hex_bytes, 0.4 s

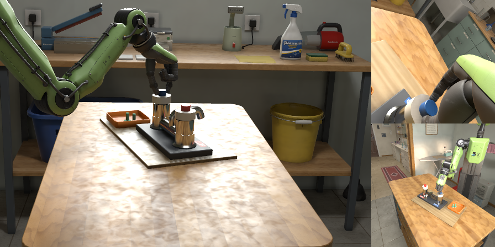R -52 406 1698, 9 99 -9, 76 0 66, 12, tips 14 28 124, 15 67 126, 7 43 74, -10 40 65. Base. Camera 547, 1 28 96, 100 -4 0

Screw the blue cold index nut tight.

7FC7FC8077EC78A751EA380E8267F680A7BC7F48007FF7F2800800800800800800
